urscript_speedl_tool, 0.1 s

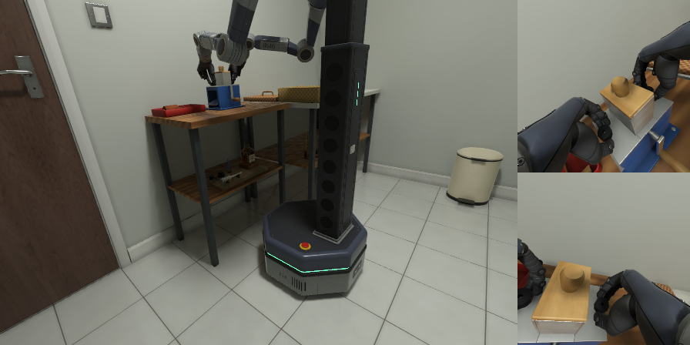R -159 6 1471, -26 96 -6, -45 -7 89, 24, tips 14 27 124, 25 66 126, 6 68 126, -10 43 56, -22 41 51. L -249 7 1370, 20 96 18, 49 6 -87, 25, tips 15 -27 124, 24 -66 125, 6 -68 124, -10 -43 56, -22 -42 51. Base. Camera 950, -2 37 93, 100 6 0

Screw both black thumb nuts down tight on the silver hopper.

speedl(in_tool([-0.007, 0.001, -0.002, 0.19, 0.04, -0.66]), a=5) # right
rq_move(171) # right
set_thumb([-0.005, -0.016, 0.010]) # right
set_index([0.003, 0.038, 0.001]) # right
set_middle([0.000, 0.000, 0.000]) # right
set_ring([0.001, -0.013, 0.023]) # right
set_little([-0.007, -0.002, 0.011]) # right
speedl(in_tool([0.005, 0.004, -0.004, 0.24, -0.05, -0.64]), a=5) # left
rq_move(178) # left
set_thumb([0.000, 0.000, 0.000]) # left
set_index([0.000, 0.000, 0.000]) # left
set_middle([0.000, 0.000, 0.000]) # left
set_ring([0.000, 0.000, 0.000]) # left
set_little([0.000, 0.000, 0.000]) # left
set_base([0.000, 0.000, 0.00])
